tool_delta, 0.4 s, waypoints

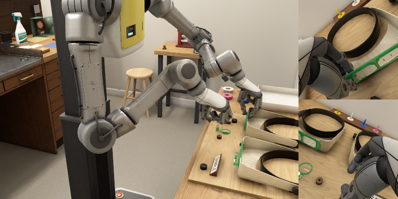R 232 497 928, 9 97 23, 94 0 -35, 12, tips 16 31 122, 18 71 124, 7 47 80, -11 43 71. L 407 549 1106, -3 100 1, -93 -3 36, 4, tips 17 -40 133, 26 -61 135, 7 -61 134, -11 -45 61. Base. Camera 1466, 0 40 91, 100 0 0

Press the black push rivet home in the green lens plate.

R500500500500500500499t500500500i499499500m500500500r500500500 L500500499499500499496t500493497i499504499m500504498r500499499 B500500500
